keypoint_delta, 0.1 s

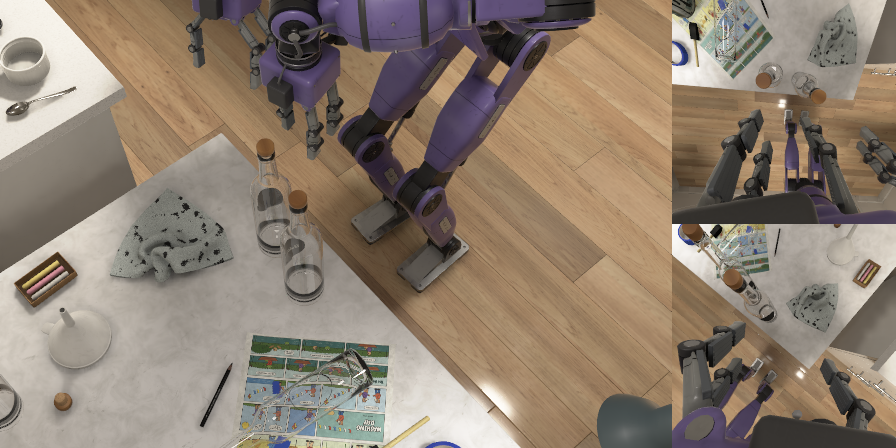R -186 1183 1024, -3 92 -38, -91 13 38, 112. L -55 1116 851, 2 100 0, -84 1 54, 52. Camera 1526, -1 86 52, 100 1 0

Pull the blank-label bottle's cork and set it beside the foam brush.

R504530503510488493499488458 L457524512493499496499501505
